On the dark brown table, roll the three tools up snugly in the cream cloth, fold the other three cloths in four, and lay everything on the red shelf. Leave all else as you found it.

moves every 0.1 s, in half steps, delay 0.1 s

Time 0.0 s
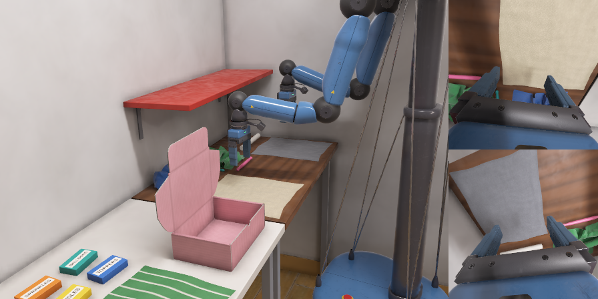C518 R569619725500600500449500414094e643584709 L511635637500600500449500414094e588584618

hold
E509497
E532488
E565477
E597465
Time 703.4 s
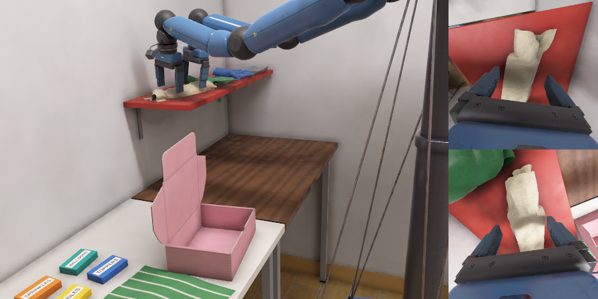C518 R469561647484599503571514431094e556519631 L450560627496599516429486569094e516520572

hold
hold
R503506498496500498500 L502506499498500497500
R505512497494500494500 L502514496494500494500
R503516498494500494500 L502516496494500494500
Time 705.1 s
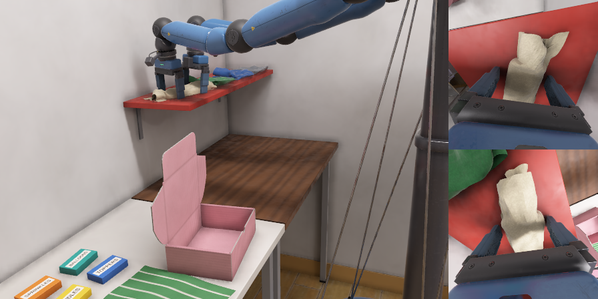C518 R470567646490599497572505431094e554515632 L451567626502600510428495569094e514515573

R500498500500500500497 L500498500500500500497
L500498500500500500497
R500498500500500500497
L502500499500500500497
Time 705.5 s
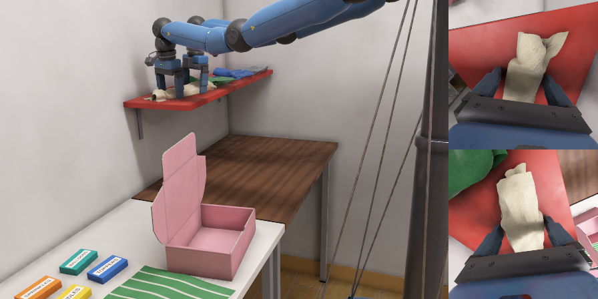C518 R470567646490599497572505431088e554515632 L451567626502600510428495569088e514514573

R502500499
R502500499
hold
R500498500500500500497 L500500500500500500497
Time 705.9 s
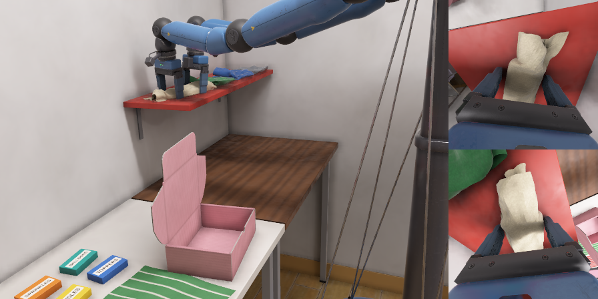C518 R470567646490599497572505431085e554515632 L451567626502600510428495569085e514515573

hold
R500500500500500500497 L500500500500500500497
hold
R500500500500500500497 L500498500500500500497
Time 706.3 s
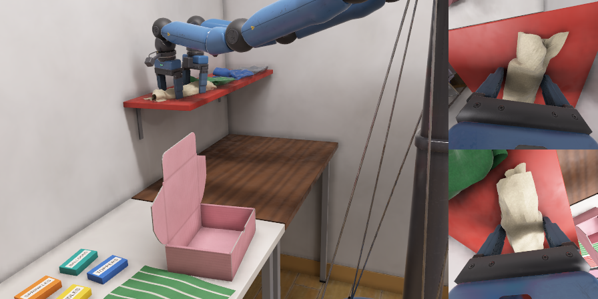C518 R470567646490599497572505431079e554514632 L451567626502600510428495569079e514514573

hold
R503498501500500500497 L500498500500500500496
hold
R500500500500500500497
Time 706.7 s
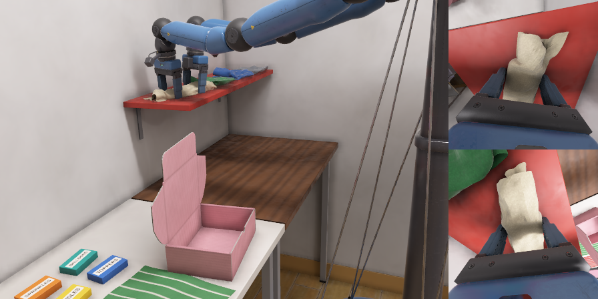C518 R470567647490599497572505431073e554515632 L451567626502600510428495569072e514514573

hold
R500500500500500500497 L502500499500500500497
L501500502
R500498500500500500497 L501500502500500500497
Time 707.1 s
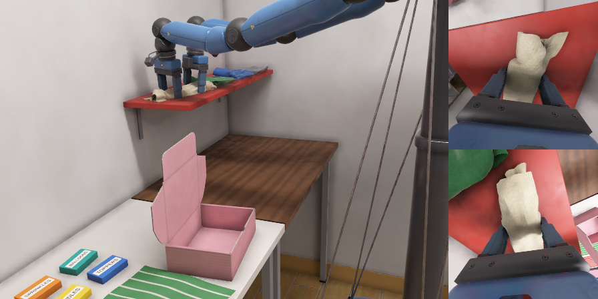C518 R470567647490599497572505431067e554514632 L451567626502600510428495569069e514514573

R498498501 L498498501
R499500503500500500497 L498500501500500500497
hold
R500500500500500500497 L500500500500500500497
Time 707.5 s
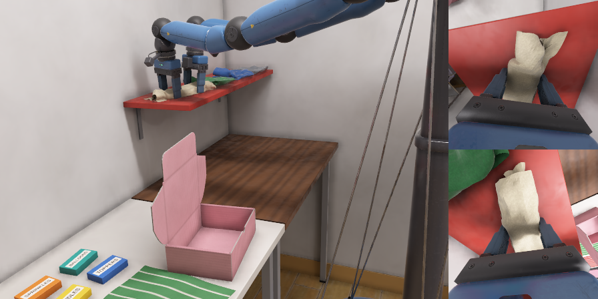C518 R470567647490599497572505431061e554513633 L450567627502600509428495569063e514513574

hold
R502500499500500500497 L502500499500500500497
hold
R500500500500500500497 L502500499500500500497
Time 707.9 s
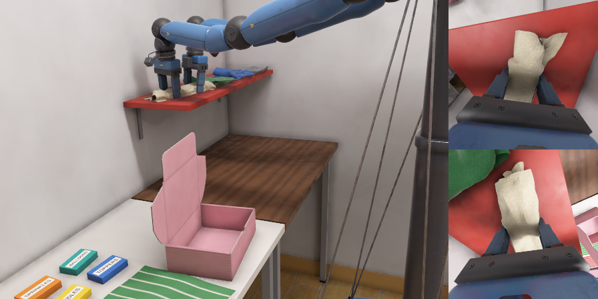C518 R470567647490599497572505431058e554514633 L450567627502600510428495569058e514513574

hold
L500500500500500500497
hold
hold
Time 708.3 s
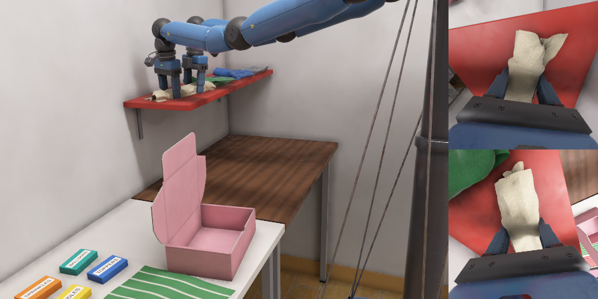C518 R470567647490599497572505431058e554513633 L450567627502600510428495569057e514513574

hold
hold
hold
hold
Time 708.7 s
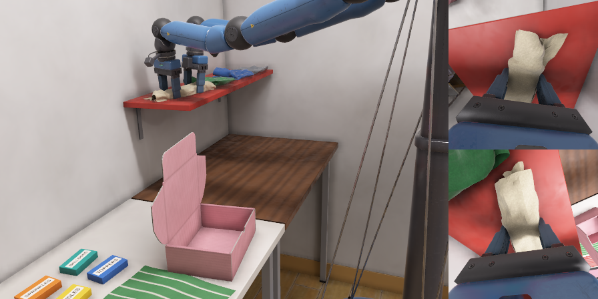C518 R470567647490599497572505431058e554513633 L450567627502600510428495569057e514513574

hold
hold
hold
hold
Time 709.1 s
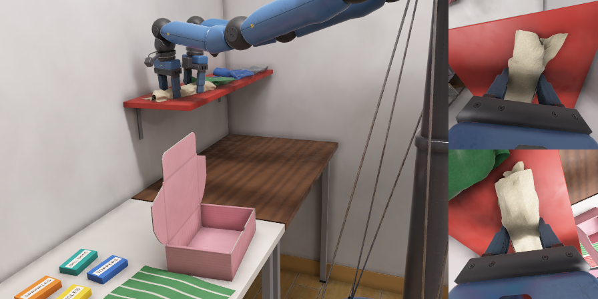C518 R470567647490599497572505431058e554513633 L450567627502600510428495569057e514513574

hold
hold
hold
hold
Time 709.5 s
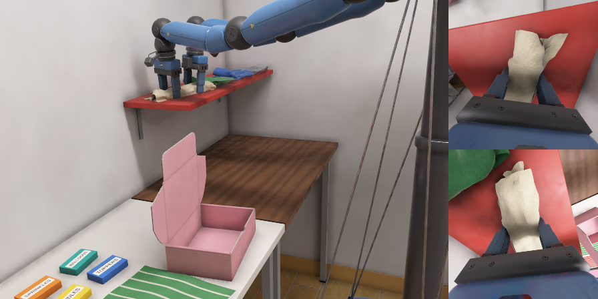C518 R470567647490599497572505431058e554513633 L450567627502600510428495569057e514513574

hold
R500500500500500500507 L502500499500500500507
hold
L500498500
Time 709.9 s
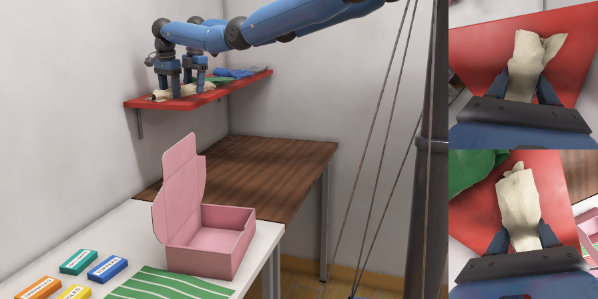C518 R470567647490599497572505431057e554513633 L450567627502600510428494569057e514513574

L500498500
hold
hold
hold
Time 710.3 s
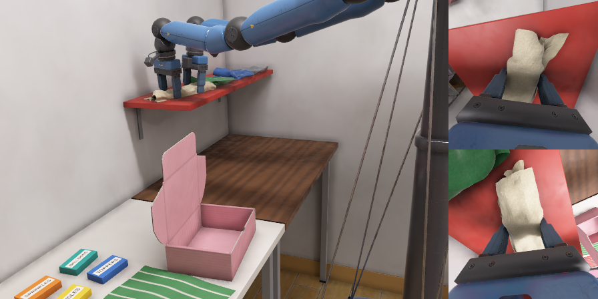C518 R470567647490599497572505431064e554513633 L450567627502600510428495569064e514513574

hold
hold
hold
hold
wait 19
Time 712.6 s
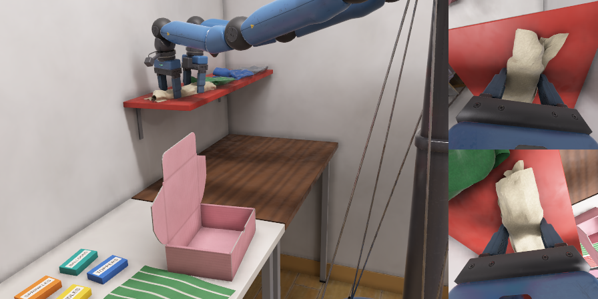C518 R470567647490599497572505431064e554513633 L450567627502600510428495569064e514513574

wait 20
R500498500500500500507 L500500500500500500507
hold
L502498499
hold
hold
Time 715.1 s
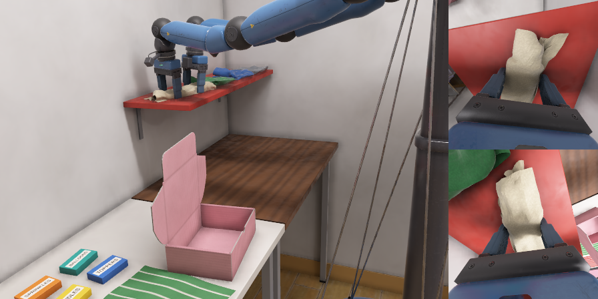C518 R469567647490599497572505431071e554513633 L450567626502600510428495569071e514513573

hold
R502498499500500500508 L500498500500500500508
L500496500
R502496499500500500503 L500494500500500500504
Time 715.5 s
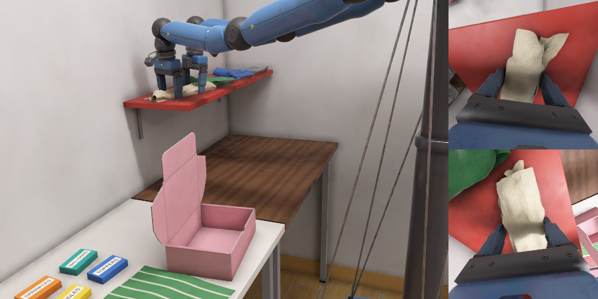C518 R469567647490599497572505431079e554513633 L450567626502600510428495569079e514513574

R500492500 L500492500
R500488500503500501500 L502488499501500502500
R500482500505500504500 L502484499505500504500
R502478499506500506500 L502480499506500506500
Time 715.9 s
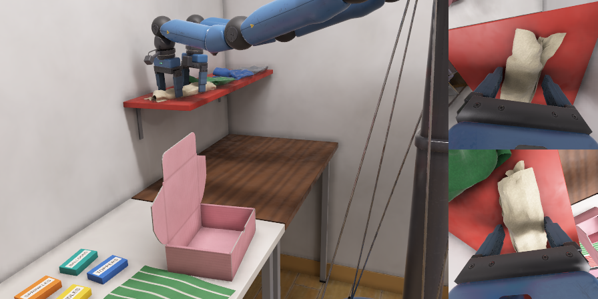C518 R469566647490599498572506431082e554513632 L450565627501599510428494569083e514514573

R502474499506500506500 L502474499506500506500
R503470498507500508503 L502468499507500508500
R503466498511500510500 L503468498511500510500
R504468495513500513500 L505466497513500513500
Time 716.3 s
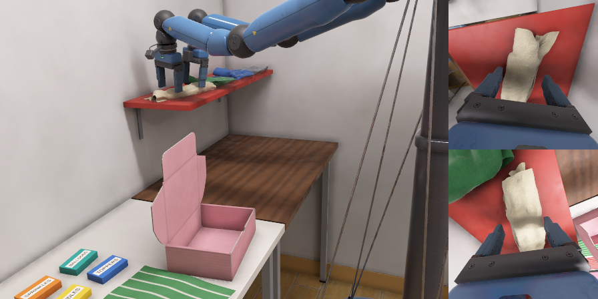C518 R470559647484599503571514432082e556520630 L450559626495599516428485568083e517522571

R508466490514500515500 L509466492514500515500
R513466487516500516500 L513466487515500514500
R518466483516500516500 L518466483515500514500
R519468482516500516500 L521468481516500516500
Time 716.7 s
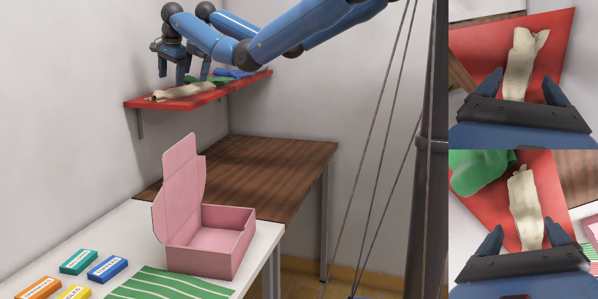C518 R471553645474596513569528434085e560528627 L452553625486596525430472566083e520530568

R521472481516500516500 L521474481515502517500
R518480483513500513500 L518482483513502513500
L508490490506500506500
hold
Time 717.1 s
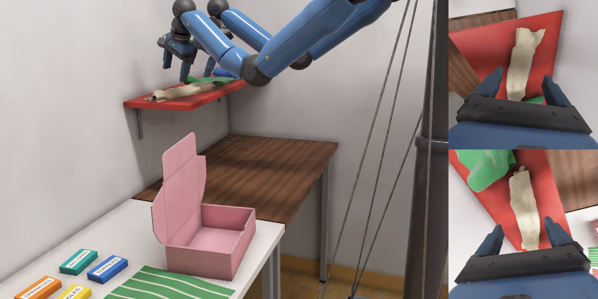C518 R476547641462590523565544438085e565537622 L456547621475590536435456563083e525540563

hold
hold
hold
hold
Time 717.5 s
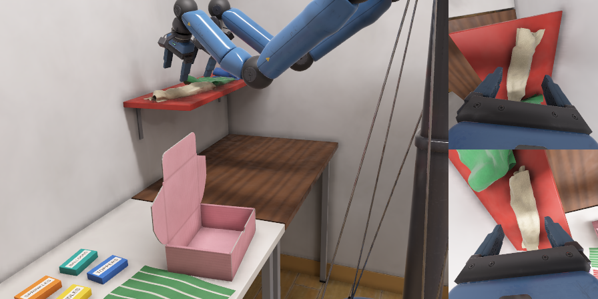C518 R475547641462590524565544438085e565537621 L456547621474590536435456562083e525541562

R503496498
hold
hold
R500500500
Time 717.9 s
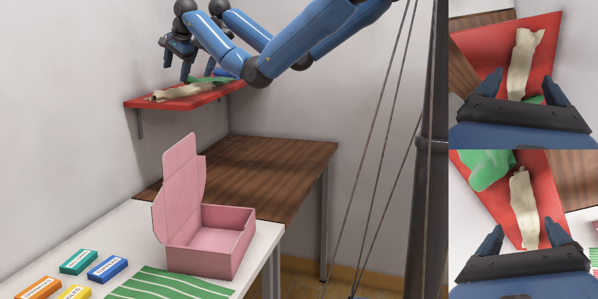C518 R476546641462589524565544438085e565537621 L457546620474590536435456562083e525541562

hold
R502500499
R510500497501500502500 L509500495501498502500
R519498493505498504500 L518498487502498503500
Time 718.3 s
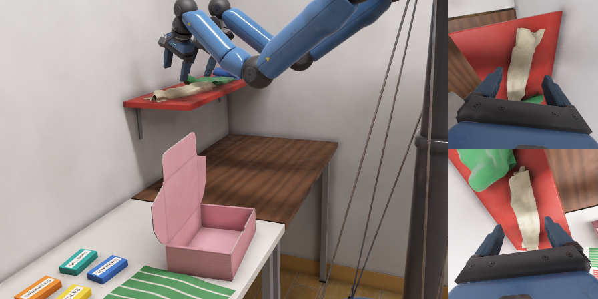C518 R476547641462589524565544438085e566538621 L456546620474590536435456562083e526541562

R534500487507496508500 L532500476507496508500
R549500480511496510503 L547502465509494511500
R559504479515494514500 L558504456510492513500
R565508480516492516505 L564506451511490514500
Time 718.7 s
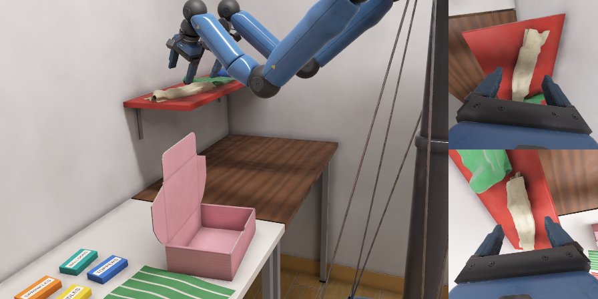C518 R482547639457586527564550442085e571545619 L463547616468586539436450558083e531549558

R565514485513492513500 L565512450508490514500
R562518487510494508500 L562518452506490510500
R559528490506494503500 L560530453503488505500
R557538494502494499503 L561542454498488501500
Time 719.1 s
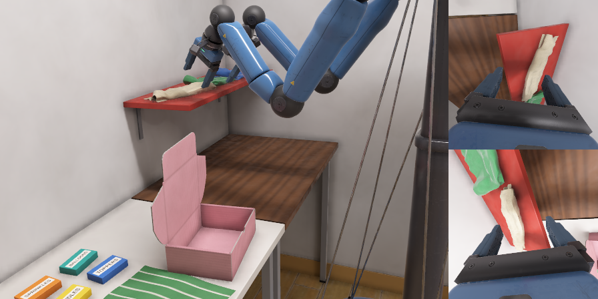C518 R499550634446578533561563452090e590560615 L479550603456579542437439549083e550564546

R556544497500494496500 L559548454496490500500
R554546501 L556552453496488500500
R550546503497496495500 L553554452496490498500
R548544502495494491500 L548556448493490492500
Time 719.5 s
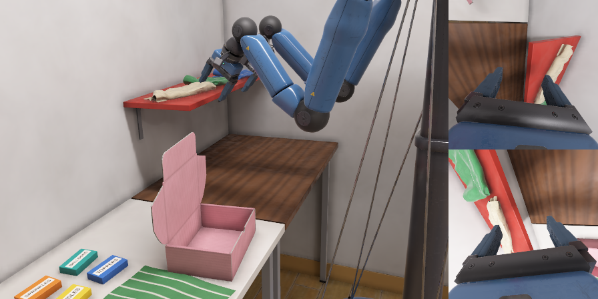C518 R509559634446578531564562454093e601566615 L490560594452580536434440545083e562570538

R544542504494494490500 L542560445490490487500
R542544508496496489500 L538562443489492486500
R539544507495496487500 L532564439489492486500
R537544508493496488500 L526566438487492487500
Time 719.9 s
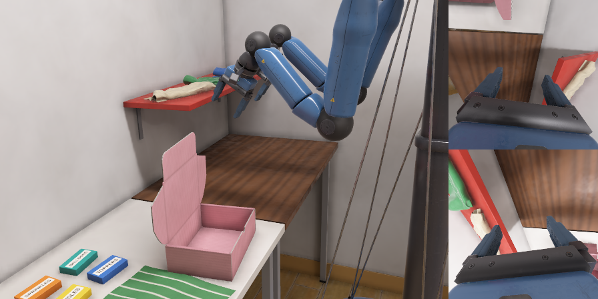C518 R521570635452584526571554455093e613570617 L501575581457586527425450543083e578573526

R536542509493496488500 L520566439489492486500
R533542508495496487500 L514564441490494487500
R531540509496494489500 L508562439490496487500
R528540509496494489500 L503562438493496488500
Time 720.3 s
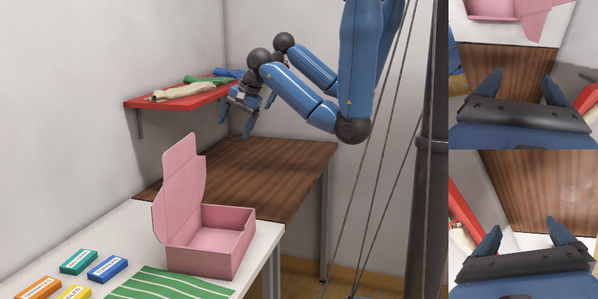C518 R528579637459589520577545455093e619571618 L505589567465592518418461543083e586573520

R527540510496496489500 L497562437495494487500
R527540510496496489500 L494564434493494488500
R525540511496494489500 L489564439493496488500
R525542511496496489500 L484566445493498488500
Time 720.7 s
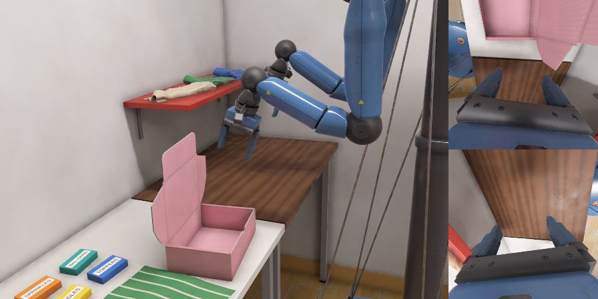C518 R534588639466593515582537457093e623572618 L504604553474596512413471541083e590573520

R527544514496496489500 L479568452495498491500
R525544515496496489500 L477570458496498493500
R523542515497496490500 L477564465
R520538514499498491500 L478556471498500497500
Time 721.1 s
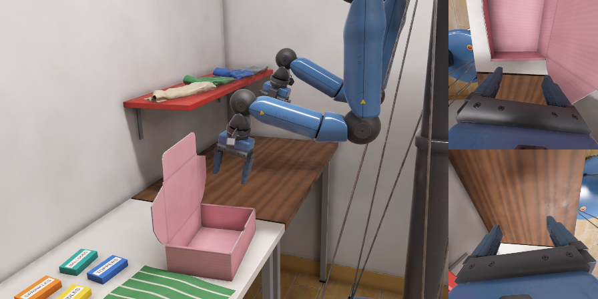C518 R540598642474596511586528458093e627573618 L499619542481598509411479541083e588573522

R516528511499498494500 L484542481
R509516507 L491526489497500499500
R504506502 L495510496
hold
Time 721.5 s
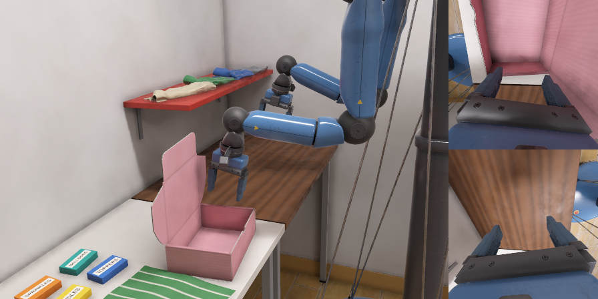C518 R542604644477597510588525459093e628573618 L496627539482598508411480541083e586573522

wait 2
R500500500
hold
R498502501
hold
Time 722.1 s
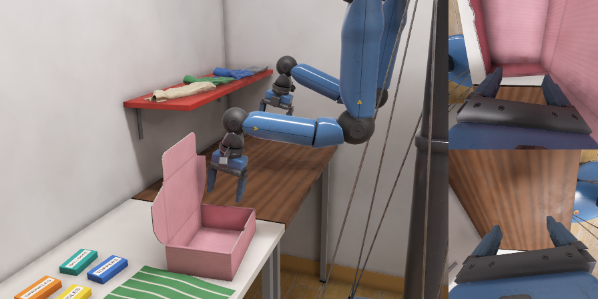C518 R543604644477597510588525459093e629573618 L496627539482598508411480541083e586573522

hold
hold
L498502497
L495506496
L490510494
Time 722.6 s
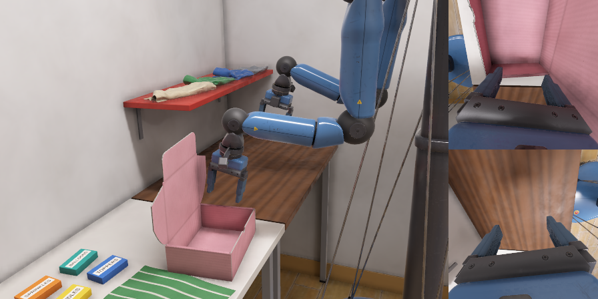C518 R542604645477597510588525459093e628573618 L496628538482598508411481541083e586573522

L486516492
L486522492
L489524493
L492526495
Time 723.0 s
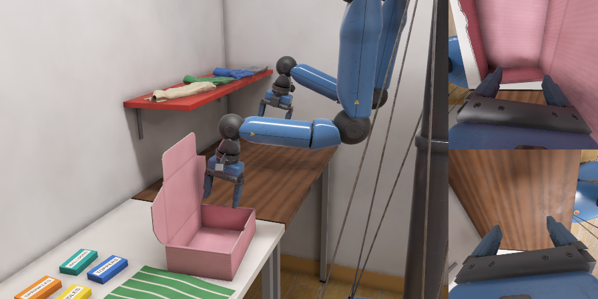C518 R542604644477597510588525459093e628573618 L493632537482598508411481541083e583573522

L496528498
L498532501
L498534501
L498532501
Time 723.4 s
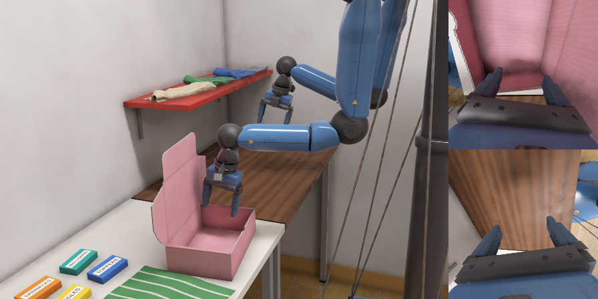C518 R542604644477597510588525459093e628573618 L492639537482598508411481541083e582573523

L500528500
L501520502
L502514503
L504510507
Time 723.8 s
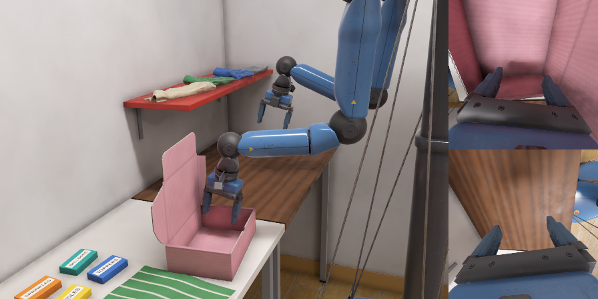C518 R542604644477597510588525459093e628573618 L492645537482598508411481541083e581573523

L505508509
L506506510
L506502510
L509500511
